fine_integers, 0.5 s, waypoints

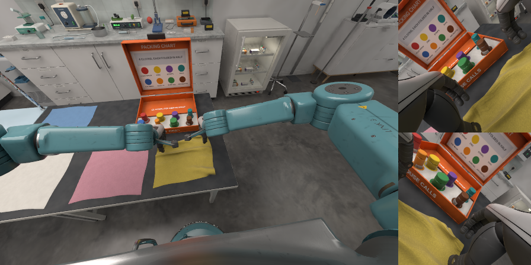R 502 -78 50, 0 0 -100, 100 0 0, 44, tips 15 17 124, 21 76 125, 4 76 125. L 483 100 49, 0 0 -100, -100 0 0, 45, tips 15 -17 124, 22 -77 125, 4 -77 125. Base. Head -8 52. Camera 155 -10 525, 61 -9 -79, -14 -99 0
50245,-7787,4974,22222,22173,64,4386,1518,1731,12409,2086,7618,12496,412,7615,12502,48273,10020,4883,-22230,22178,-11,4454,1494,-1718,12437,2152,-7660,12533,421,-7684,12480,0,0,0,-1387,9072

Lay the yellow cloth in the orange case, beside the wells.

46171,-7832,4290,22201,22143,130,4401,1505,1744,12410,2090,7643,12497,420,7691,12556,45741,10543,4206,-22194,22118,-146,4531,1490,-1666,12446,2145,-7609,12518,402,-7750,12533,1,-1,0,-1390,9071
